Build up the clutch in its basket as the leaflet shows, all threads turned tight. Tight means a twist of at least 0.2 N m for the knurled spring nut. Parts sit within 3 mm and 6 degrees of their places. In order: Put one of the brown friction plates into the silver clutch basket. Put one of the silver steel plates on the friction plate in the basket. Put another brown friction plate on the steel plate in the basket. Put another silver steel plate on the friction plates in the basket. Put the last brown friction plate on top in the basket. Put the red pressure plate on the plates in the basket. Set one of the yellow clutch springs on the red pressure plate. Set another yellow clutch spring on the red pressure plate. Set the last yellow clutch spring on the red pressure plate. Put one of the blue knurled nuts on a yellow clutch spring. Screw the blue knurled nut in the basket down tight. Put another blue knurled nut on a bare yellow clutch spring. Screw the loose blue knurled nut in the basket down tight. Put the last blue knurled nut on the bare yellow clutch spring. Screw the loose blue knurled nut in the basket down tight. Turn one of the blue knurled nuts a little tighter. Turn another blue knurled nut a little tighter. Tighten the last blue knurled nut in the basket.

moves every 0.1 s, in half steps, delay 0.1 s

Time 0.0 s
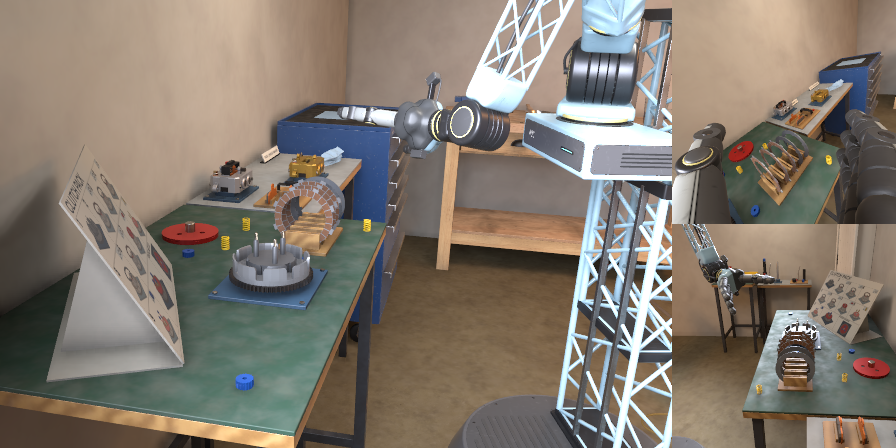C517 R525546586445514583582531549152t500408676i530590678m500590678r470590678e607430522

hold
B500500502
B500500507
B500500515
B500500524
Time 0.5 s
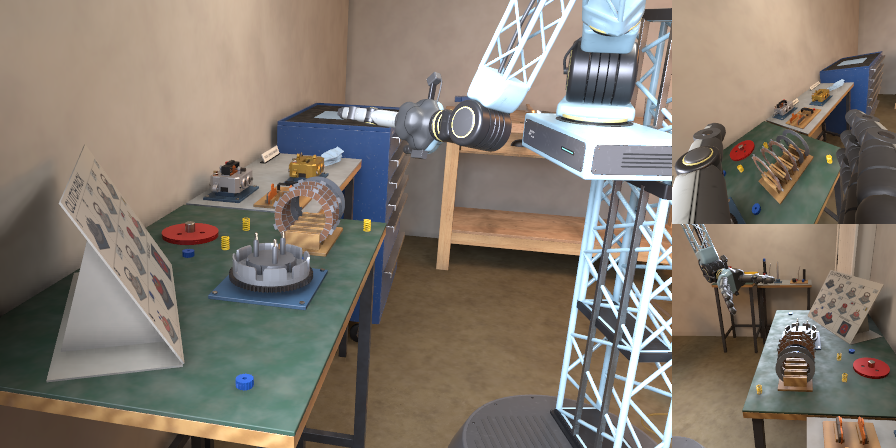C517 R525546584444514581581531551152t500408676i530590678m500590678r470590678e609430521

B500500531
R501500499 B500500538
B500500545
B500500552
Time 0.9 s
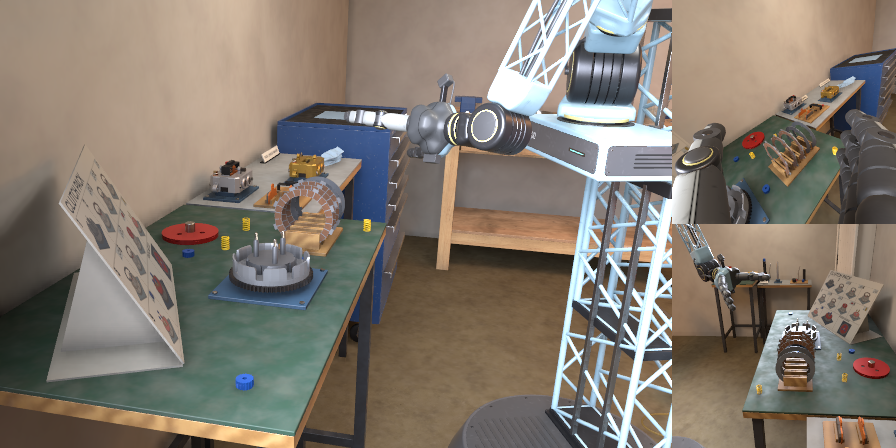C517 R528547570435514575575531559152t500408676i530590678m500590678r470590678e618430516

B500500558
R500500500 B500500563
B500500568
R501500499 B500500572
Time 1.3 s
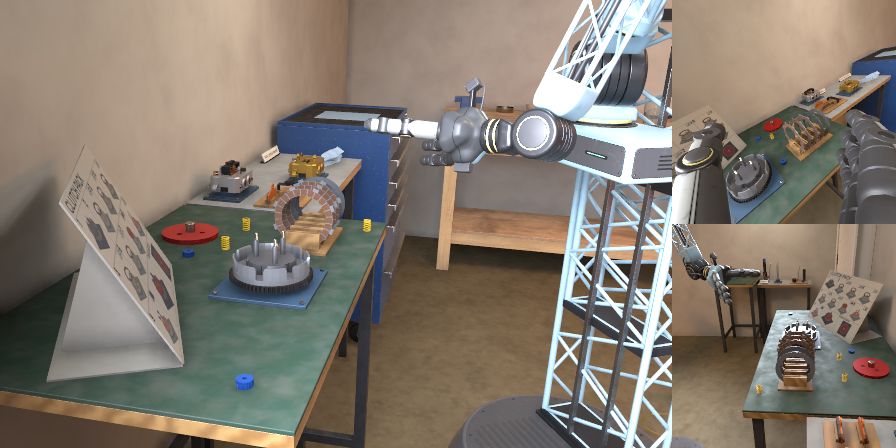C517 R537547547423514563563531571152t500408676i530590678m500590678r470590678e635430511

B500500576
B500500579
B500500582
B500500583
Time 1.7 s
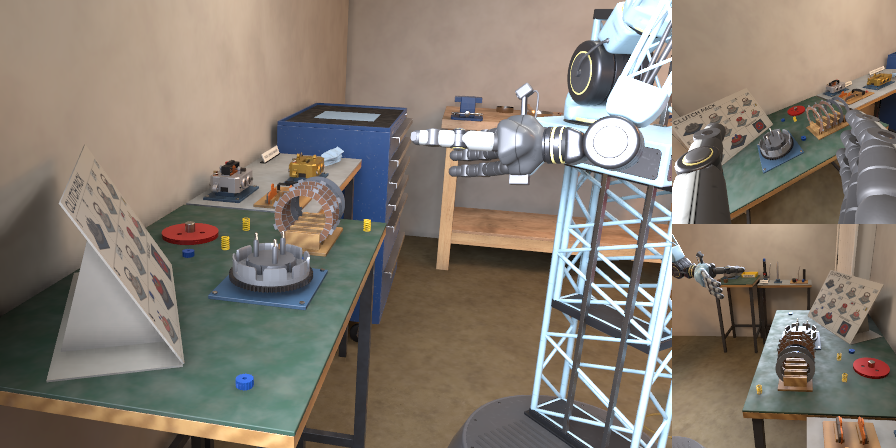C517 R553547522411514544546531583152t500408676i530590678m500590678r470590678e657430508

B500500583
B500500583
B500500582
B500500581
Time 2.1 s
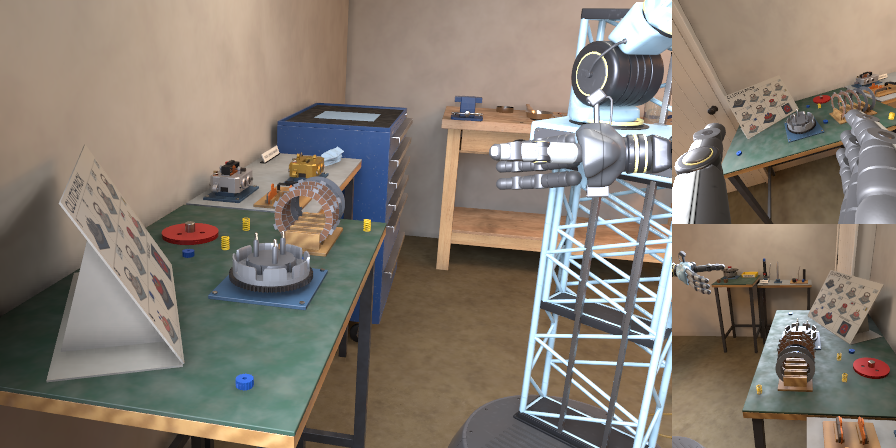C517 R576547499403514522525531592152t500408676i530590678m500590678r470590678e680430510

B500500578
B500500575
B500500571
B500500567
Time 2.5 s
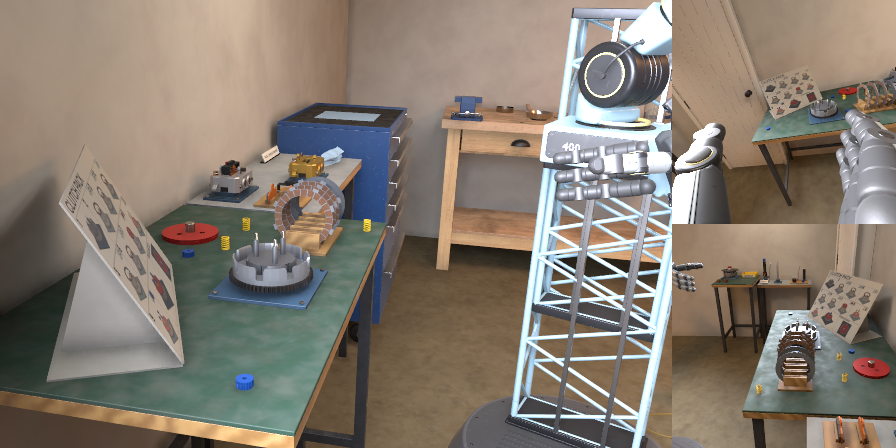C517 R602547484401514500504531595152t500408676i530590678m500590678r470590678e701430517

B500500562
B500500556
B500500550
R497500500 B500500543
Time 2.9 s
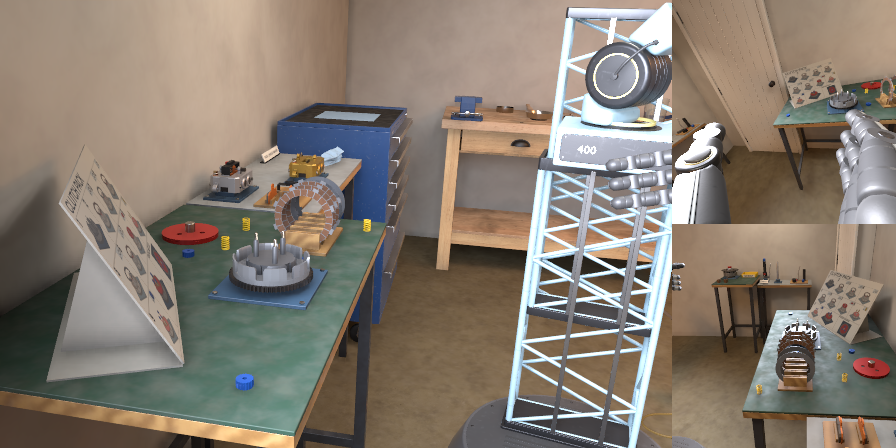C517 R623547476402514484489531595152t500408676i530590678m500590678r470590678e715430525

B500500536
B500500529
R497500500 B500500521
B500500513
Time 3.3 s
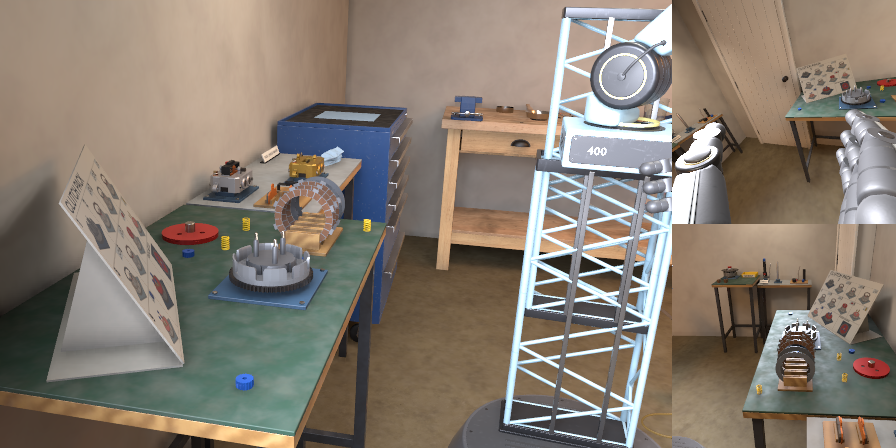C517 R634547474404514475480531593152t500408676i530590678m500590678r470590678e721431531

R496500502 B501500505
B508500501
B521500500
B536500500
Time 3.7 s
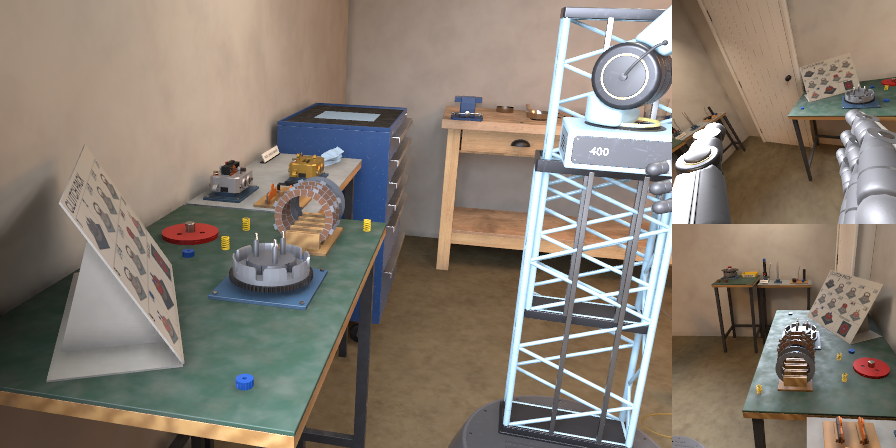C517 R634546471404514474479531593152t500408676i530590678m500590678r470590678e721430528

B548500499
B557500499
B562500499
B562500500
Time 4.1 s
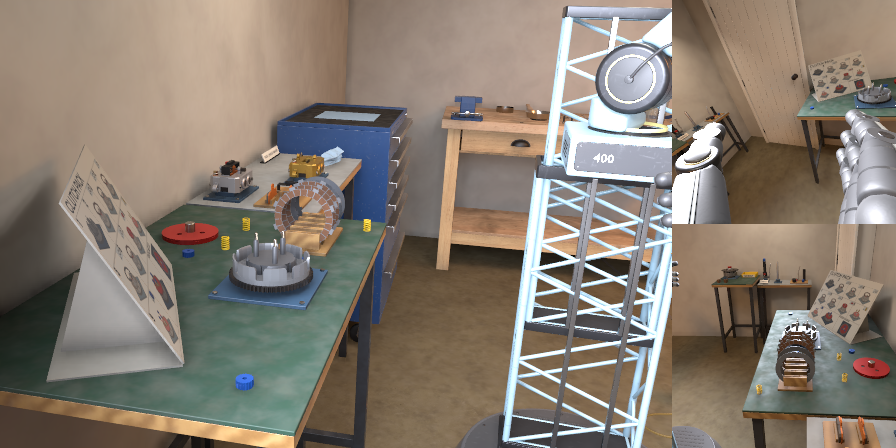C517 R628547449404514474479531593152t500408676i530590678m500590678r470590678e715430506

B558500500
B550500500
R501498501 B539500499
B525500499
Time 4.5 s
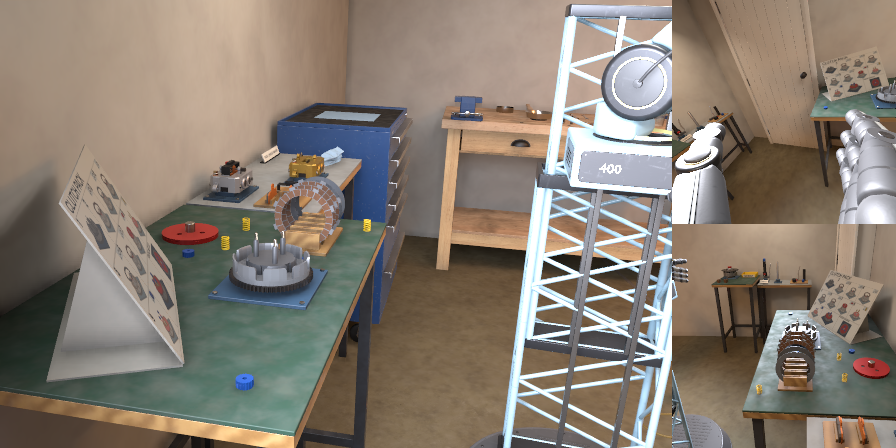C517 R622547428404514474480530593152t500408676i530590678m500590678r470590678e710430486

hold
B501500495
B499500488
B500500480
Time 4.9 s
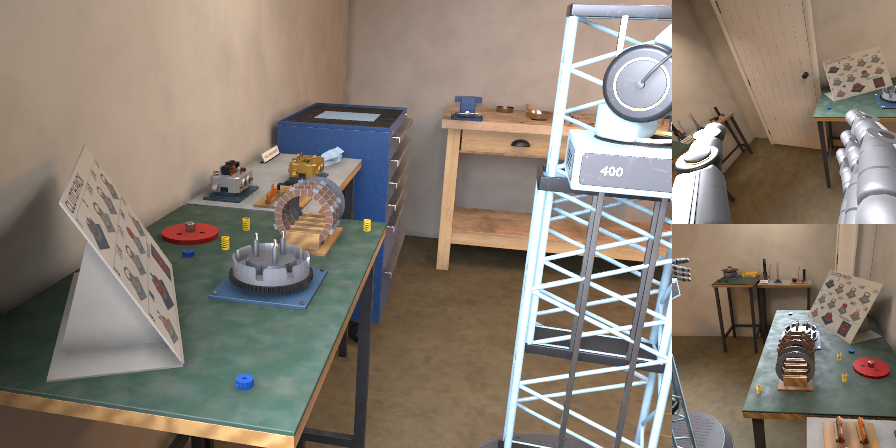C517 R620546427404514476481531593152t500408676i530590678m500590678r470590678e708430483

R496502499 B500500472
B499500464
B499500457
R497500500 B500500451
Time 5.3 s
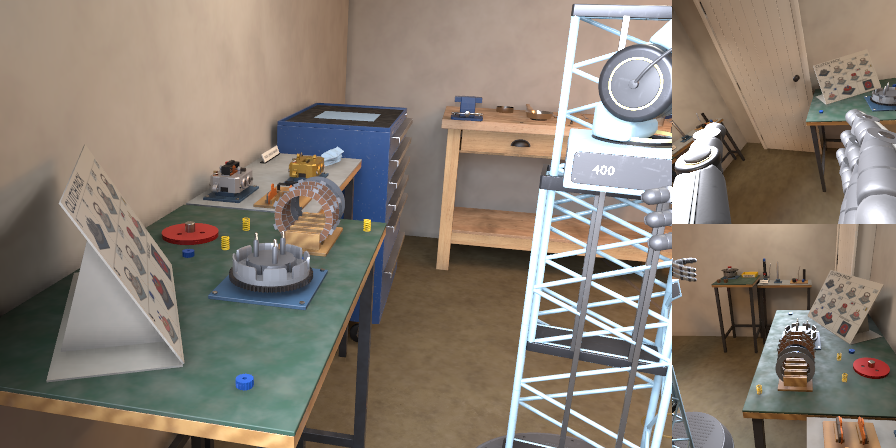C517 R607546430402514485490531595152t500408676i530590678m500590678r470590678e700430477

B500500444
B500500438
B500500433
B500500429
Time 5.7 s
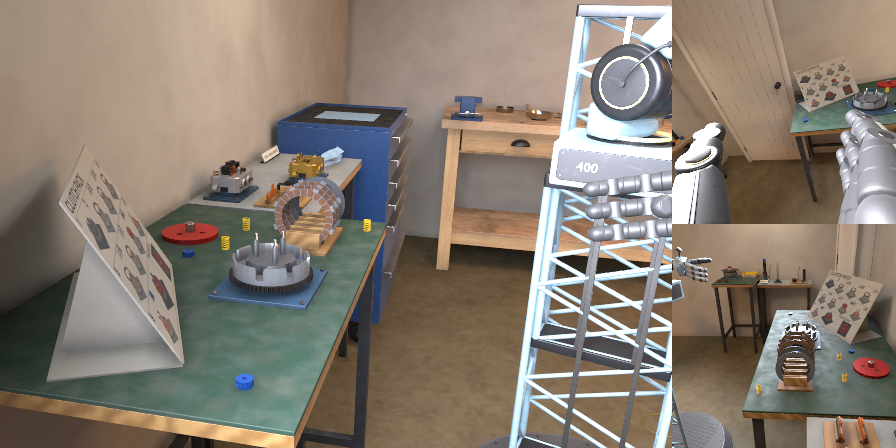C517 R585546438401514502506531595152t500408676i530590678m500590678r470590678e685430469

R497500500 B500500425
B500500422
B500500420
B500500418
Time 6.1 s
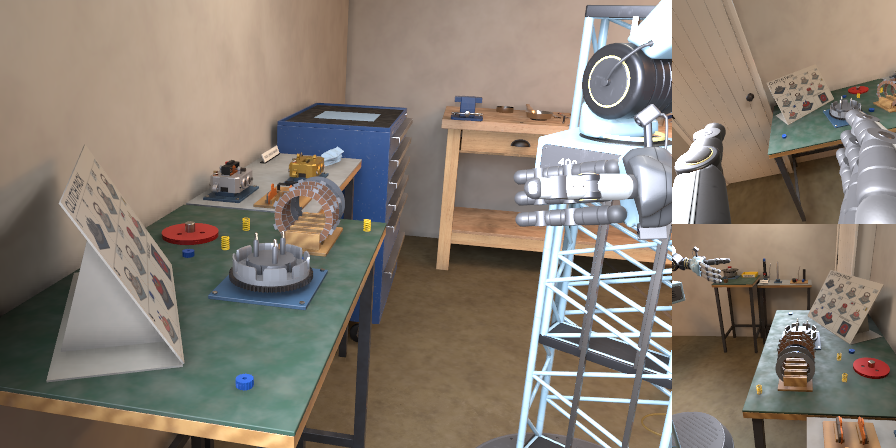C517 R560547454404514524527531591152t500408676i530590678m500590678r470590678e664430462

B500500417
B500500417
B500500417
B500500419
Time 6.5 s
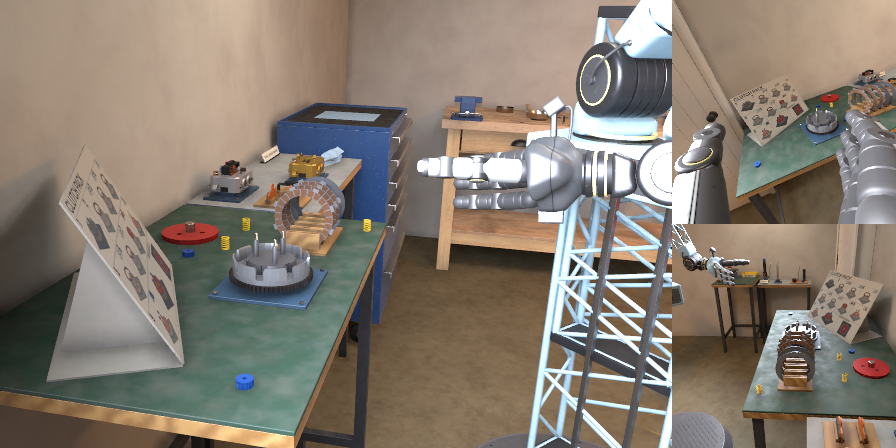C517 R537547478412514546548531582152t500408676i530590678m500590678r470590678e641430460

B500500421
B500500424
B500500428
B500500433
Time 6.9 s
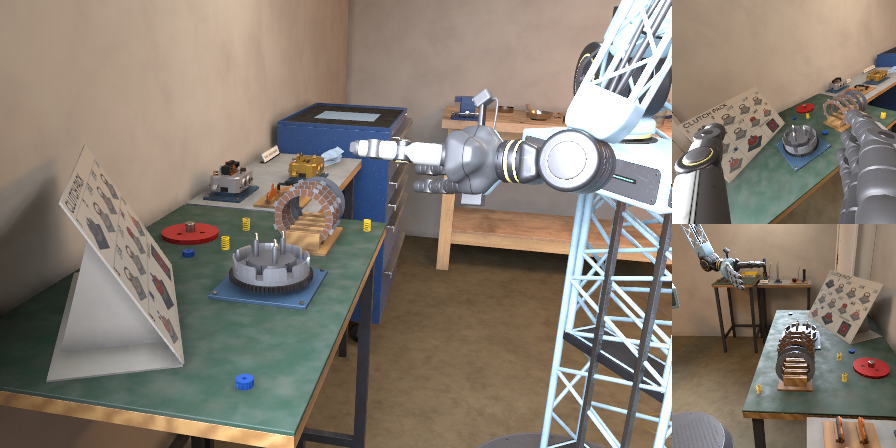C517 R522547503425514564565531570152t500408676i530590678m500590678r470590678e619430464

B500500438
B500500443
B500500449
R501500499 B500500455
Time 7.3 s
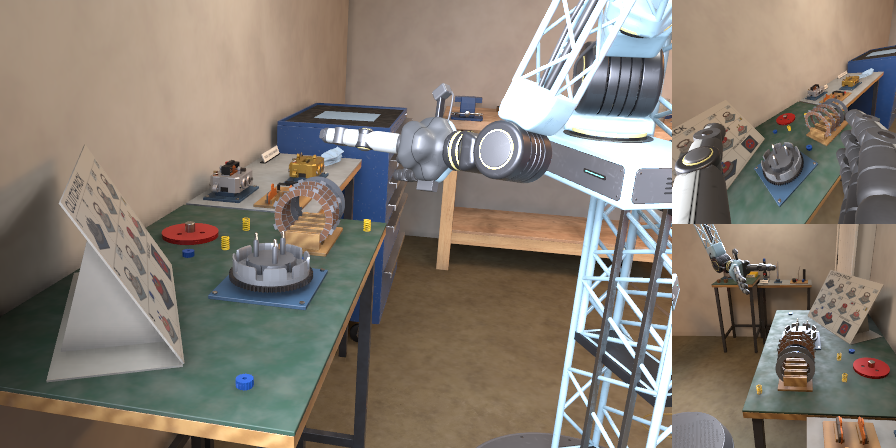C517 R515547525436514576576531558152t500408676i530590678m500590678r470590678e604430469

B500500462
B500500470
B500500478
B500500486
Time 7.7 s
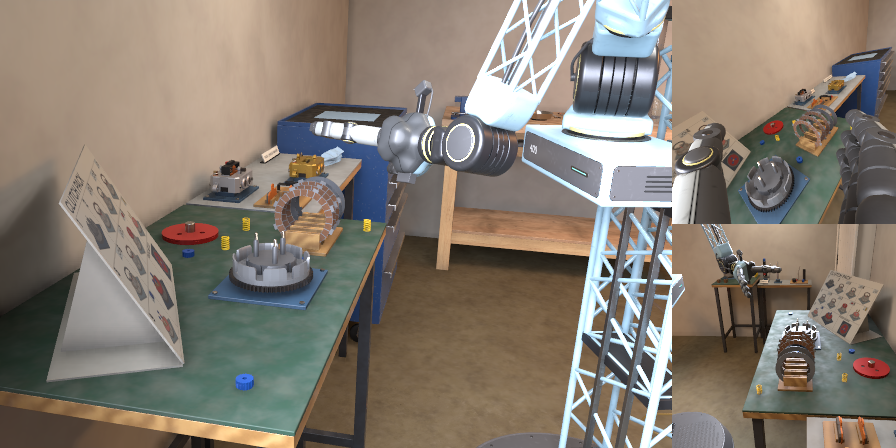C517 R512547537444514581581531551152t500408676i530590678m500590678r470590678e596430473

R500498497
hold
R501500499
hold
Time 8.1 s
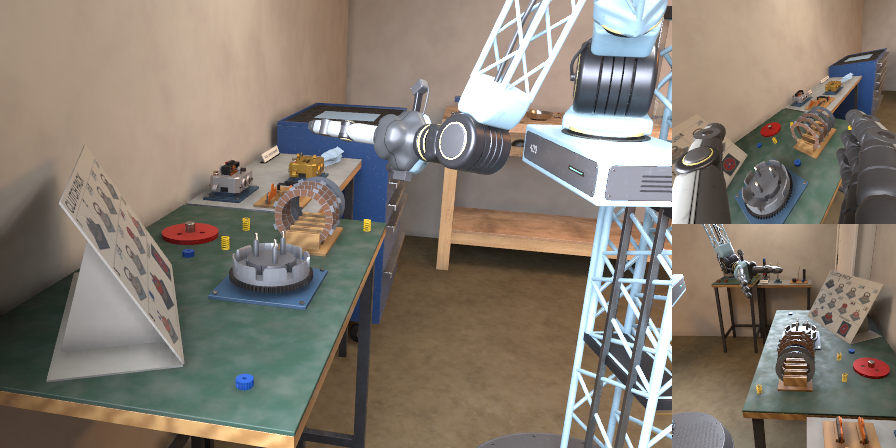C517 R512546538444514582581531550152t500408676i530590678m500590678r470590678e595430474

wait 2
Ri500502499r500502499
Ri500510495r500510495
Ri500520490r500520490
Ri500523487r500523487
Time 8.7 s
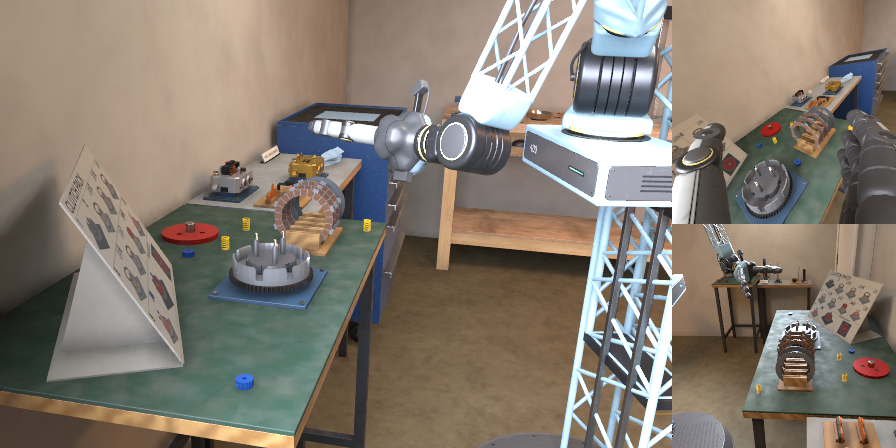C517 R512547538444514582581531550152t500408676i530596676m500590678r470596676e595430474

Ri500524484r500524484
hold
Ri500509492r500509492
hold
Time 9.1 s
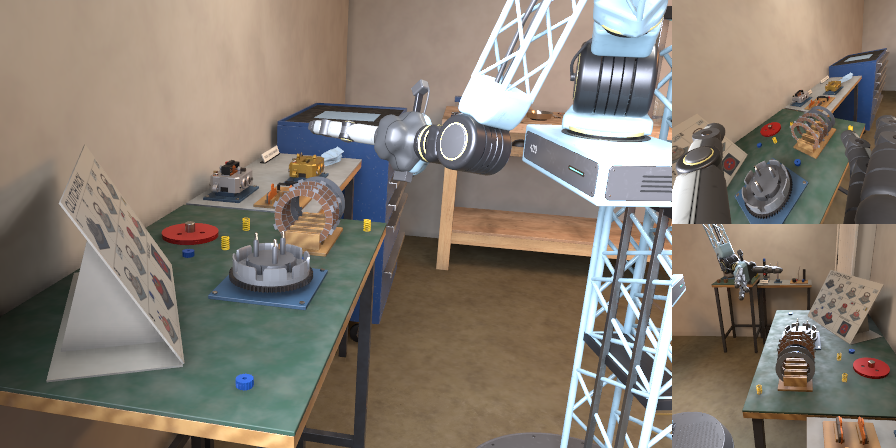C517 R512547538444514582581531550152t500407676i530622659m500590678r470622659e595430474

hold
hold
R499500501
R496502502
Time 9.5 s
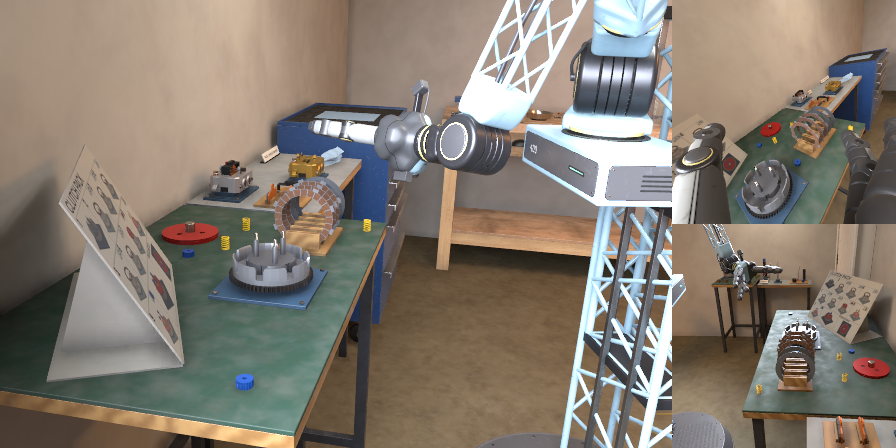C517 R512547538444514582581531550152t500407676i530624657m500590678r470624657e595430474

R493504502499498499500
R492504503498498496500
R489504503498496496500
R486506504497496495500e487492515
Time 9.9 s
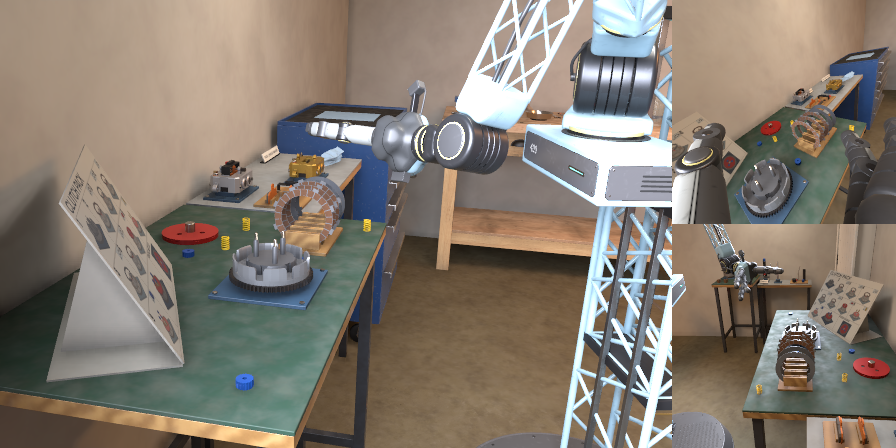C517 R510547538444516581581529551152t500407676i530624657m500590678r470624657e594430475

R483510504497496495500e481490518
R481510507495494493500e480490520
R478512507495494493500e481490518
R478512507495494493500e479490521
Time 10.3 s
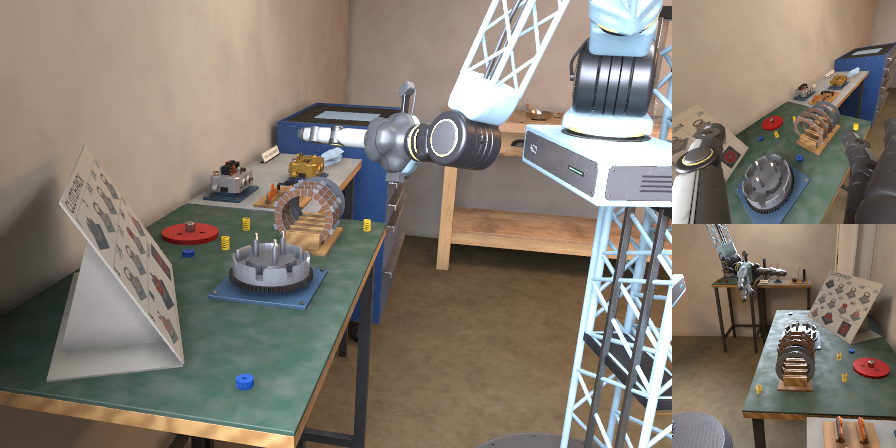C517 R506550539442520579580527553152t500407676i530624657m500590678r470624657e590429478

R475514507494492492500e479490524
R473514506495490490500e479486527
R475514507494490489500e478486528
R471516509494490489500e475486531
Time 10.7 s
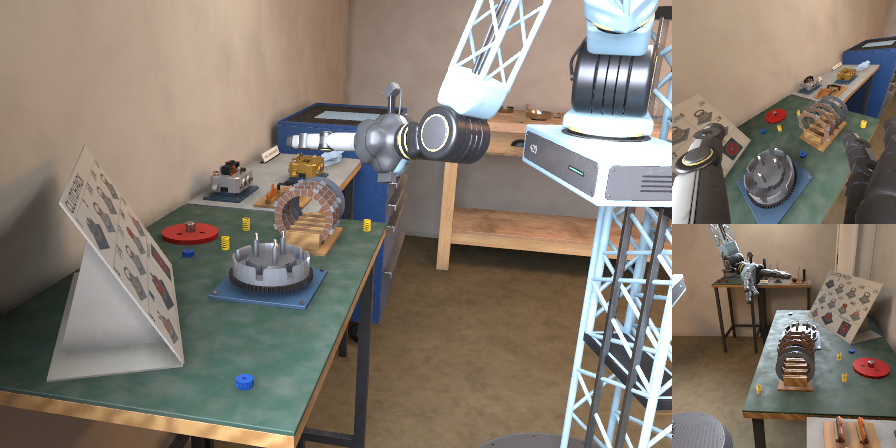C517 R501553540439527574579524557152t500407676i530624657m500590678r470624657e585427483

R469516510494490489500e475486534
R471518509492490488500e475486537
R471516509492490488500e475484540
R471516509491488489500e474482541
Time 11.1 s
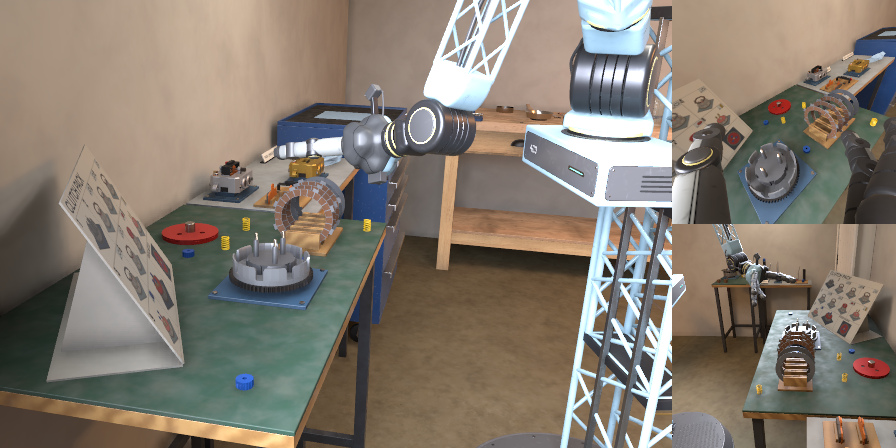C517 R494557542436535569577520561152t500407676i530624657m500590678r470624657e580424490

R471516509489486488500e477484544
R472516510491486486500e478482545
R472516510492486488500e477484547
R472514510492486488500e477484549
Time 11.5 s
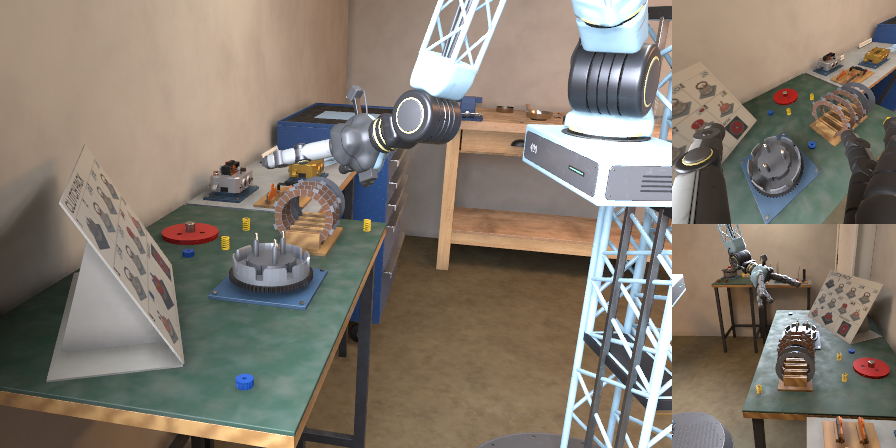C517 R488560543434544560572517567152t500407676i530624657m500590678r470624657e575421499

R475514510491486486500e482482551
R477512511491486486500e482482551
R478512510492484488500e483482552
R478508510492484488500e486482555
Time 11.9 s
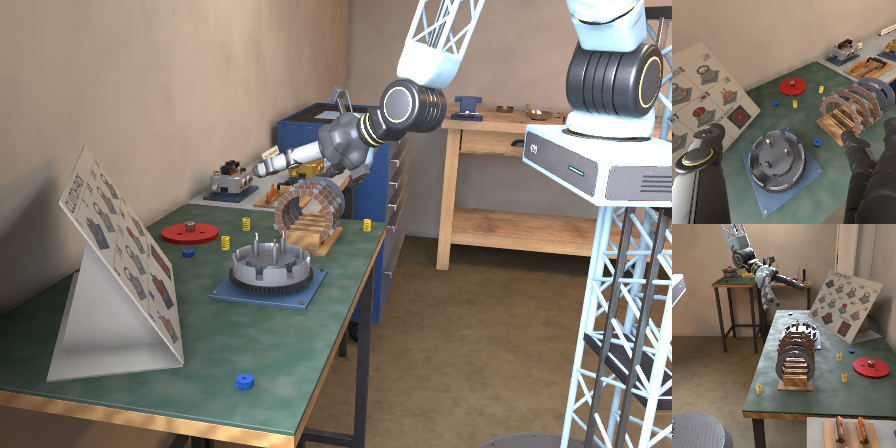C517 R483563545433554551567515573152t500407676i530624657m500590678r470624657e571418509

R481508512492484488500e489482554
R482506514492484488500e490482553
R485506514492484488500e493482553
R487504512492484488500e495482554
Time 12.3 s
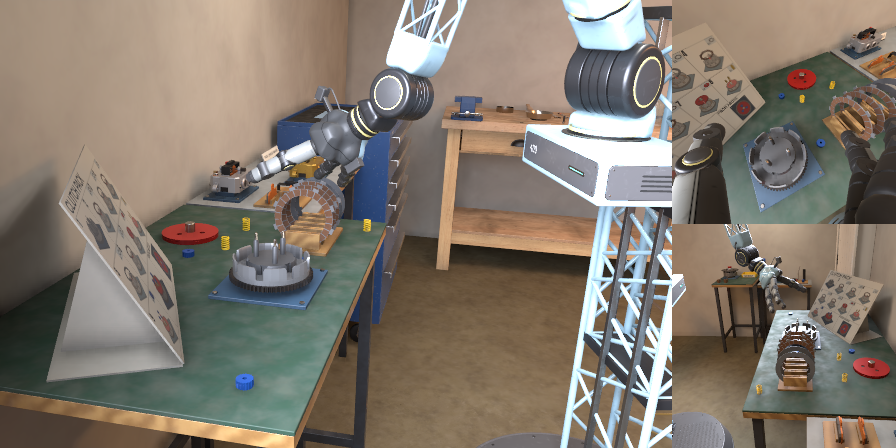C517 R479565547433562541560513579152t500407676i530624657m500590678r470624657e569415519

R490502515494484489500e497484554
R491500516494484489500e499484552
R492500517497484489500e502484552
R492496517497484489500
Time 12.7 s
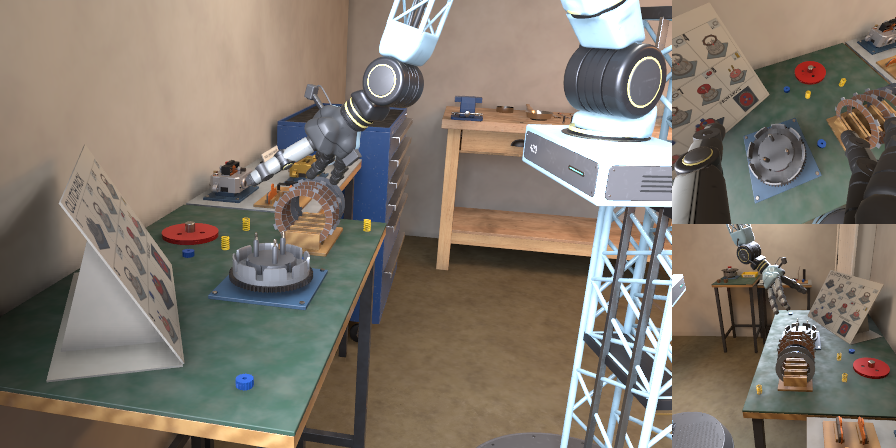C517 R477565550434568531551511585152t500407676i530624657m500590678r470624657e568412530

R497496519497484489500
R500496518495484490500
R501496520497484492500
R503496521500486492500e507488546
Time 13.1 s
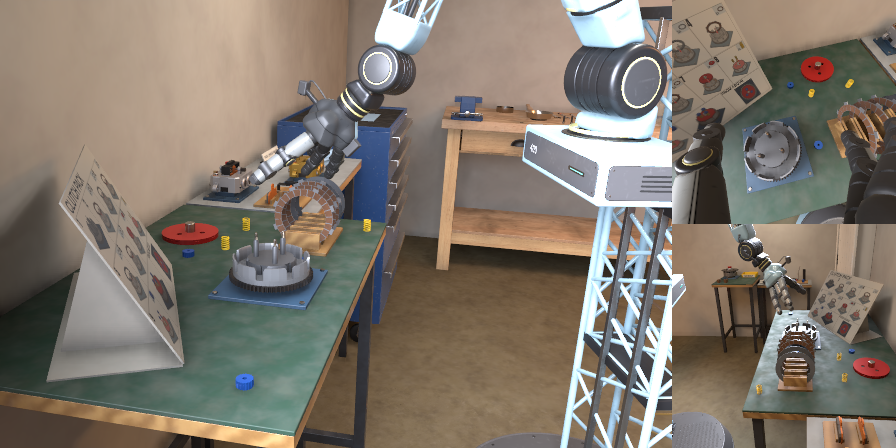C517 R477565554436573522542510590152t500407676i530624657m500590678r470624657e570409538

R504494522500486492500e510488543
R504492522500486492500e512488540
R507492522500486492500
R507494522500488492500
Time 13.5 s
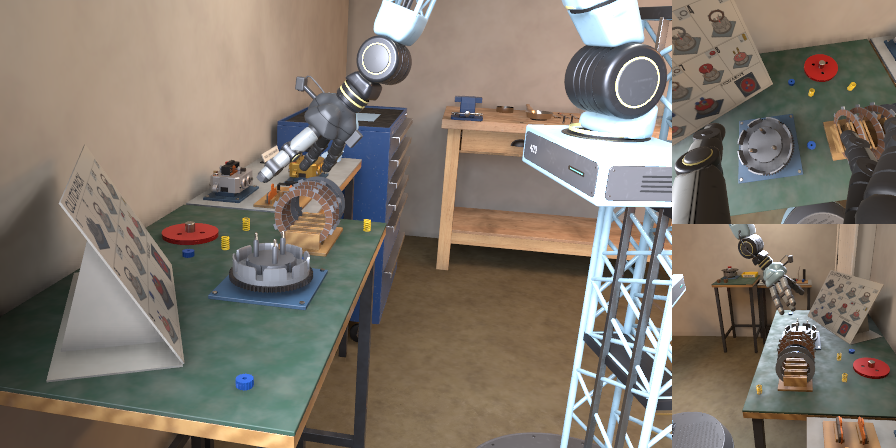C517 R478564558438577516533507594152t500407676i530624657m500590678r470624657e572407547

R508494521501488493500
R510492522501490493500
R510494522501490493500
R508494521501490493500
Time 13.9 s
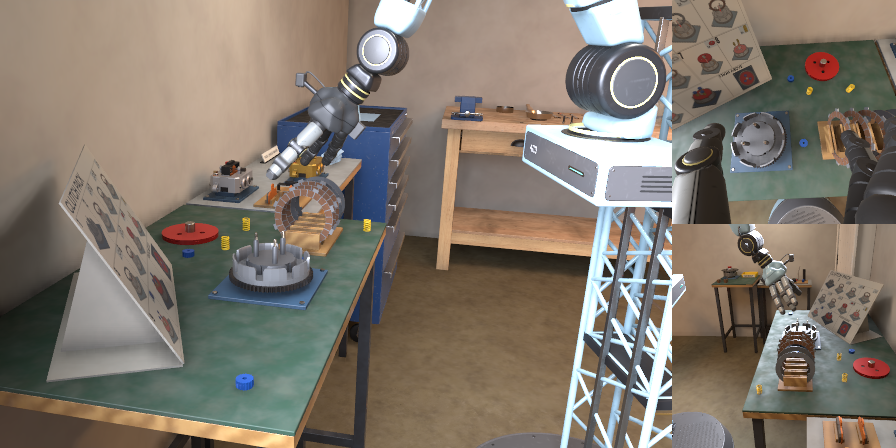C517 R480562562441580512526505596152t500407676i530624657m500590678r470624657e575405552

R508494521503490494500
R510494519503492494500
R511494518501492496500
R509494516501494496500
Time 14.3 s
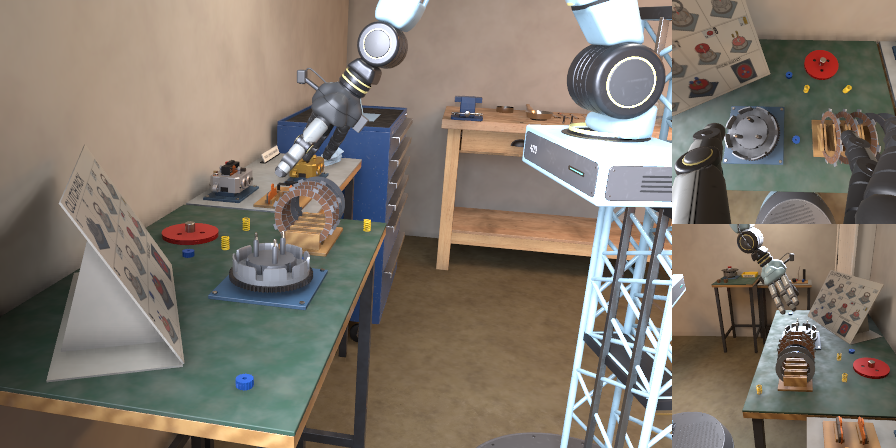C517 R481561566443582509520503598152t500407676i530624657m500590678r470624657e577403557

R508496518501494496500
R508496512503494497500
R506496511503496497500
R506496511
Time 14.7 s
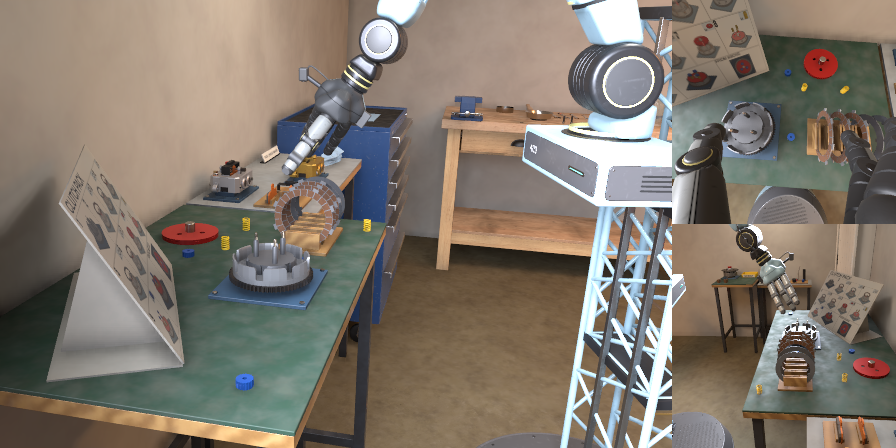C517 R483560569445583508516501599152t500407676i530624657m500590678r470624657e579402559

R505498510500498497500
hold
R502500504501498499500
hold
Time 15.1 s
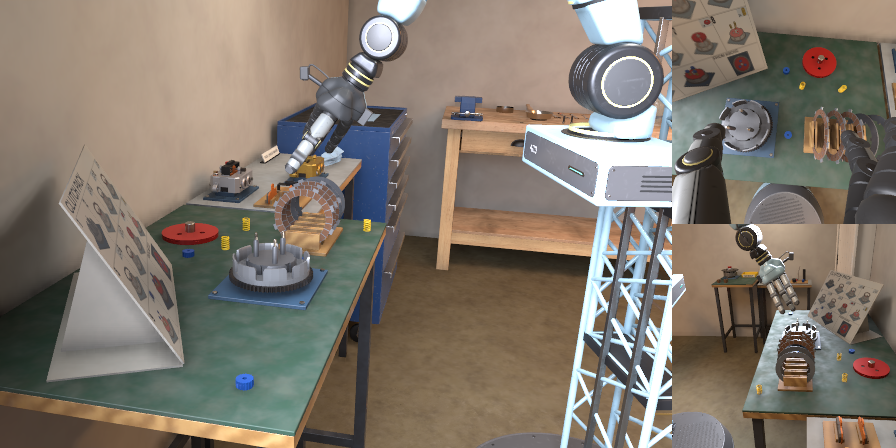C517 R484560571446584508515500599152t500407676i530624657m500590678r470624657e580402560

hold
hold
hold
R500502500501498501500
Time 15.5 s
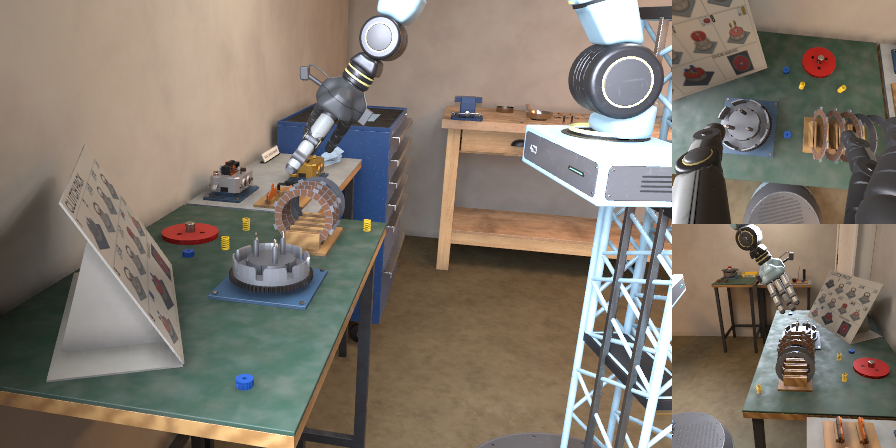C517 R484560571446584508515500599152t500407676i530624657m500590678r470624657e580402560

R503510505510490498500
R506520514519480493500
R507526517529470491500
R507530519535466488500e467516449
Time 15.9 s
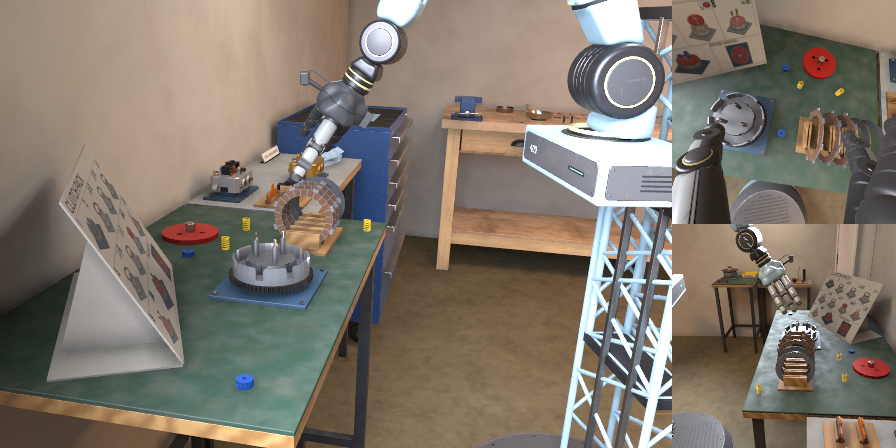C517 R485564573448585511501487599152t500407676i530624657m500590678r470624657e576404556

R510532519537466485500e465520440
R508530518536470484500e466522430
R507528517536470484500e467526420
R505526515534472482500e468530413
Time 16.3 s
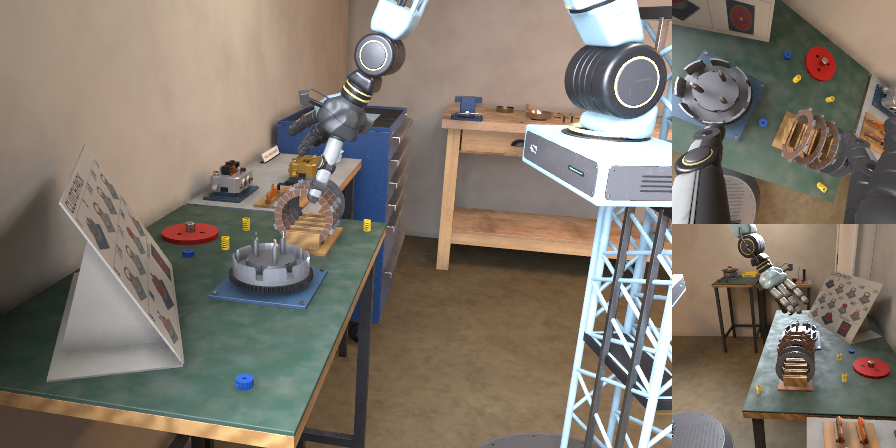C517 R487570577453586521476464590152t500407676i530624657m500590678r470624657e569408544

R505528515536472481500e468536407
R505528515536470478500
R504528514535470475500
R502528515535470475500
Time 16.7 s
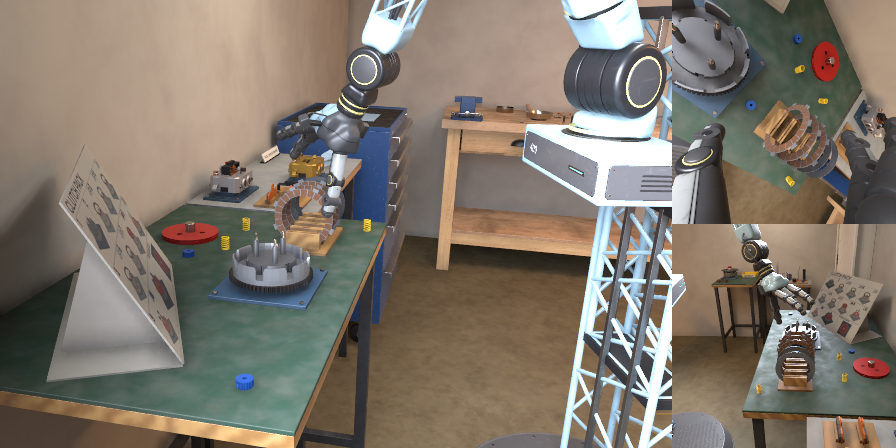C517 R488576581460586533451450571152t500407676i530624657m500590678r470624657e563416525

R502528515535468472500
R501528517534468471500
R498528517532468470500
R498530517529468470500
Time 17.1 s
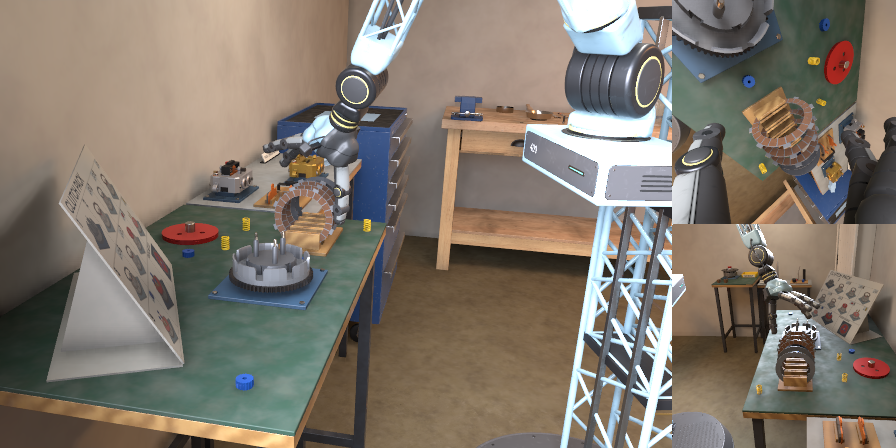C517 R488581584468584545427448544152t500407676i530624657m500590678r470624657e557430505

R495528517527470470500
R495526517523472475500
R494524516516478482500
R495526517508486488500
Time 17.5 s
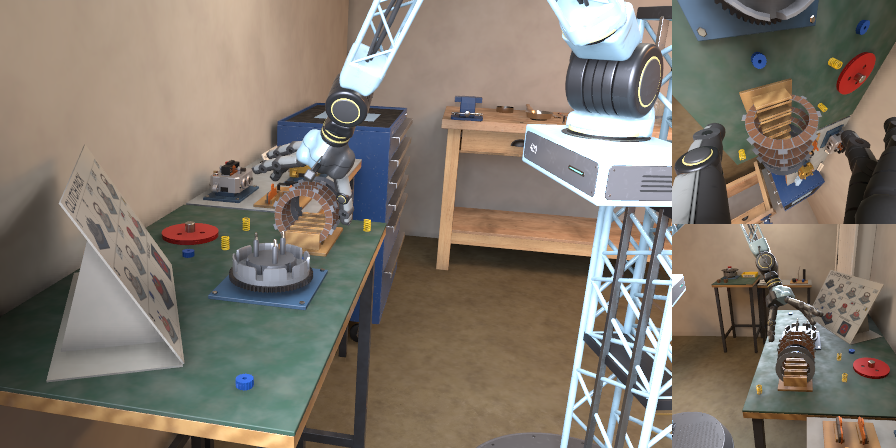C517 R487587587473581552412458520152t500407676i530624657m500590678r470624657e552441495

R494522516504494493500
R495512509
hold
R503500500
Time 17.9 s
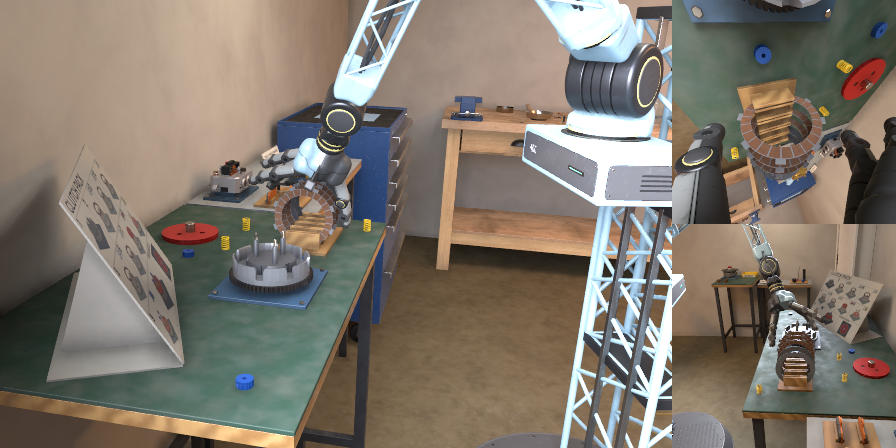C517 R486590589475581553410461517152t500407676i530624657m500590678r470624657e549444496

hold
hold
R497510503500498500500
R495520506
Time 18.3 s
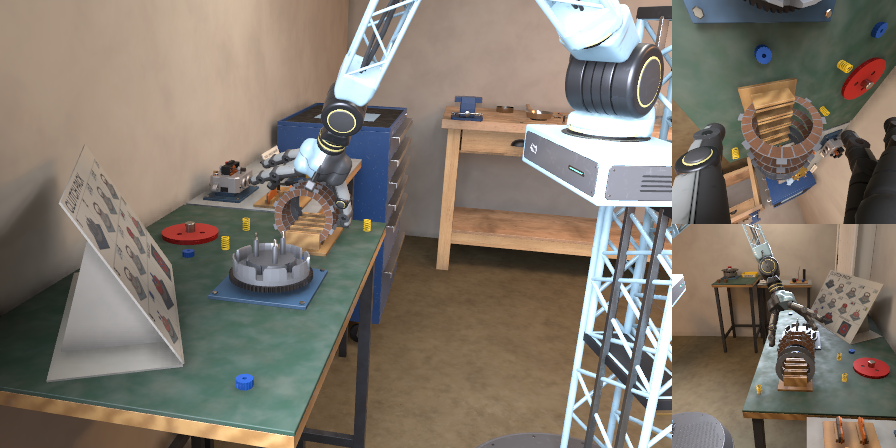C517 R486591590474581553410461517152t500407676i530624657m500590678r470624657e548444496

R492528512
R491530513
R492528515
R492524515
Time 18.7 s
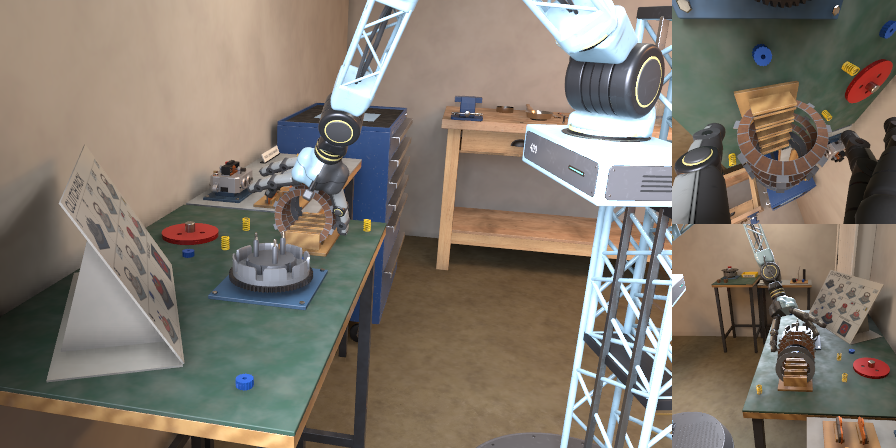C517 R484597592474581553410461516152t500407676i530624657m500590678r470624657e543449498

R495516512
R496512507
R499508504
hold
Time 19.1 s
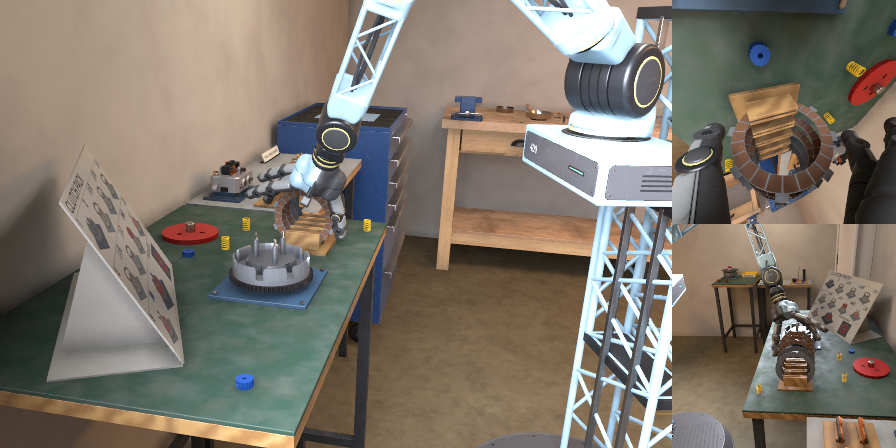C517 R483600594474581553410461516152t500407676i530624657m500590678r470624657e540451500

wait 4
Rt500503500m500497500
R499498501t500505500m500495500
hold
Rt500504500m500496500
